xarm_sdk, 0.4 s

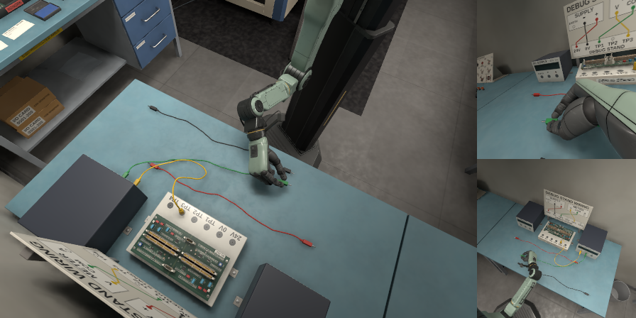R 414 347 48, -39 66 -65, 84 54 5, 0, tips 22 42 150, 21 69 151, 8 53 78, -13 51 70. Base. Camera 716 510 816, -26 -36 -90, -86 51 4
arm.set_servo_cartesian([413.7, 347.3, 47.6, 175.5, -49.4, 126.4])
arm.set_gripper_position(0)
arm.move_thumb(21.9, 41.9, 149.5)
arm.move_index(21.4, 68.7, 151.1)
arm.move_middle(8.4, 53.4, 78.3)
arm.move_ring(-13.4, 50.6, 70.0)
base.move(0.0, 0.0, 0.0)

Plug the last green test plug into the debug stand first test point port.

arm.set_servo_cartesian([440.6, 348.1, 66.8, 172.3, -41.4, 132.1])
arm.move_thumb(22.5, 50.9, 147.2)
arm.move_index(22.6, 59.6, 148.2)
arm.move_middle(8.3, 53.2, 78.1)
arm.move_ring(-13.4, 51.2, 69.8)
base.move(0.1, 0.0, 0.0)
